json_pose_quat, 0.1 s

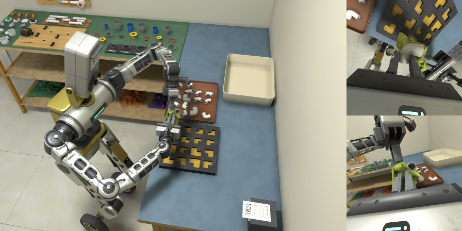R 386 201 202, -26 97 3, 97 26 0, 6. L 358 242 205, 8 -32 -94, 58 -76 31, 26. Base. Camera 855 -704 1292, -31 61 -73, 90 44 -2
{"right": {"position": [0.386, 0.201, 0.202], "rotation": [0.567, -0.425, -0.553, -0.437], "gripper": 0.006}, "left": {"position": [0.358, 0.242, 0.205], "rotation": [0.166, 0.937, 0.307, -0.009], "gripper": 0.026}, "base": [0.000, 0.000, 0.000]}

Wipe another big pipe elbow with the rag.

{"right": {"position": [0.390, 0.203, 0.212], "rotation": [0.550, -0.438, -0.570, -0.425], "gripper": 0.004}, "left": {"position": [0.358, 0.243, 0.205], "rotation": [0.145, 0.945, 0.293, -0.005], "gripper": 0.000}}
